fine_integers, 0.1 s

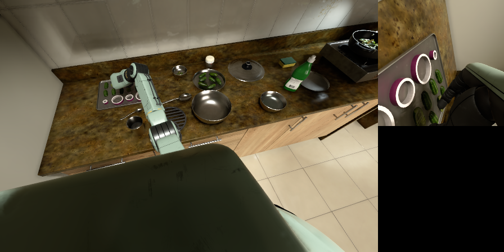R -161 812 910, -1 68 -73, -100 0 1, 17, tips 20 31 149, 20 81 150, 8 53 90, -14 48 80. Base. Head 76 58. Camera 47 67 1526, 13 51 -85, 97 -24 0
-16144,81203,90967,-17826,17853,7096,1702,1956,3080,14880,2036,8114,15002,806,5270,8976,-1358,4828,7970,0,0,0,13280,10115

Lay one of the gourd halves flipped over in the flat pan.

-15896,81654,89228,-16449,17675,7792,1735,1969,3050,14861,2020,8151,15006,796,5282,9015,-1359,4831,7965,-2,0,-2,13276,10108
